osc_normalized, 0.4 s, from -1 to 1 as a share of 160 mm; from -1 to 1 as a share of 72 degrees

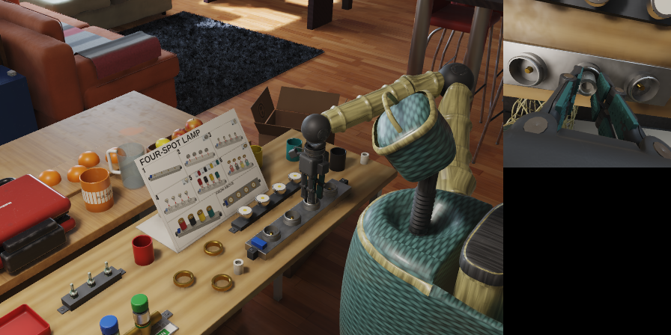R 498 -241 75, 0 0 -100, -14 -99 0, 24. Base. Camera -328 1010 1120, 55 -64 -54, -76 -65 -1

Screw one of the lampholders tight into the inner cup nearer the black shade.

[0.000, 0.000, 0.000, 0.001, -0.002, -0.633, 1.00, 0.000, 0.000, 0.000]
